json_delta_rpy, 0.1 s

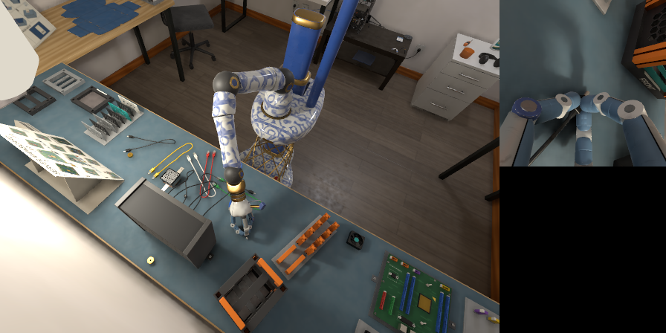R 685 147 18, 51 50 -70, 86 -38 35, 4, tips 0 -12 145, 5 3 143, -11 8 145. Base. Camera 937 221 953, -49 -18 -85, -45 89 7

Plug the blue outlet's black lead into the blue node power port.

{"arm": {"position": {"x": -1.9, "y": -1.1, "z": 5.1}, "grip": 0.00}}
